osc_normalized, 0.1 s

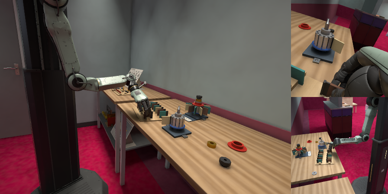R 353 414 52, 29 22 -93, 85 -50 14, 0, tips 20 46 148, 31 66 150, 9 65 149, -13 48 75. Base. Camera 923 -235 372, -66 71 -24, 73 69 6

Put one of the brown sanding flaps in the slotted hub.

[0.000, 0.000, 0.012, 0.000, 0.000, 0.000, 1.00, -0.005, -0.006, 0.001, 0.003, -0.007, -0.004, 0.000, 0.000, 0.000, 0.000, 0.000, -0.006, 0.000, 0.000, 0.000]
